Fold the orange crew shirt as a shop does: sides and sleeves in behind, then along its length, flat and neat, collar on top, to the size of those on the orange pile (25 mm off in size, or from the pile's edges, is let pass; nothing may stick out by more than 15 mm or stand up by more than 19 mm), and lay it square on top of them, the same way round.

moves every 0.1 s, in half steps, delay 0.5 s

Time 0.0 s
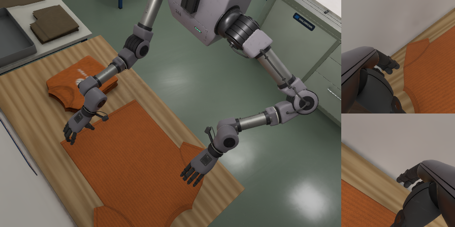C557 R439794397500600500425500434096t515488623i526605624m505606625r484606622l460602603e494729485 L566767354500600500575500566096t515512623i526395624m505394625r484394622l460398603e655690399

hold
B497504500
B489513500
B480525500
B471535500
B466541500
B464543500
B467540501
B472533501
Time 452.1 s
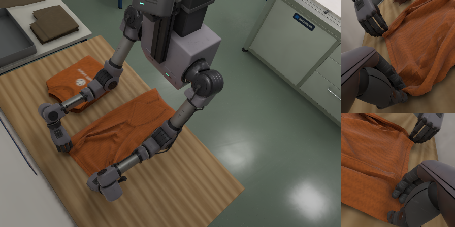C557 R414839404500600500561500420022t515528624i522566625m505565625r488566621l468566609e460772466 L463838353498600503576503435000t515463626i521448626m505448627r489452622l472452609e533776392

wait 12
L494488504500502502500
L488478506
L486474508502502502500
L486474508
L486474508502502502500
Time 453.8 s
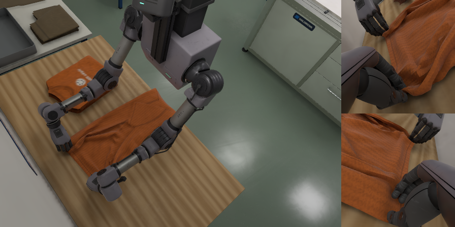C557 R413839404500600500561500420022t515528624i522565626m505565625r488566621l468566609e460772466 L463838353498600502576503435000t515463626i521447626m505448627r489452622l472452609e533775392

L486476510
Ri500499499m500501501 L482482514502502500500
L478486516502502502500
L476488518
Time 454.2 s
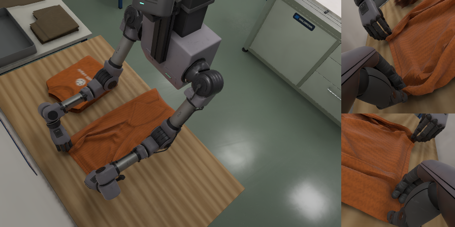C557 R413839405500600500561500420022t515528624i522565626m505565625r488566621l468566609e460772466 L461833354496600503575505434000t515463626i521447626m505448627r489452622l472452609e532775392

L476490520502500502500
L474490520502502502500
L476490518502502502500
Rm500501500 L476498518
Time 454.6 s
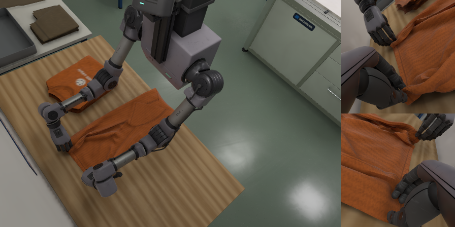C557 R413839405500600500561500420022t515528624i522565625m505565625r488566621l468566609e460772466 L456828357495600505574507433000t515463626i521447626m505448627r489452622l472452609e529774394

Ri500500501 L478508518502502502500
L478512518
R500504502i500500501 L478512518
Ri500501500 L480512518502500502500
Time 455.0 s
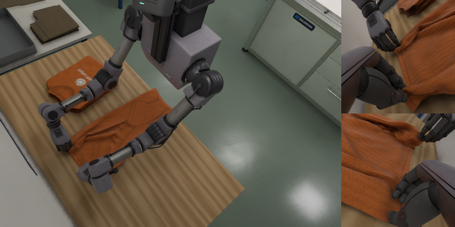C557 R413839405500600500561500420022t515528624i522565625m505565626r488566621l468566609e460772466 L451826361494600506573509433000t515463626i521447626m505448627r489452622l472452609e525773396

L480514520502502502500
L482516516502502502500
L484520512502502502500
L486522510
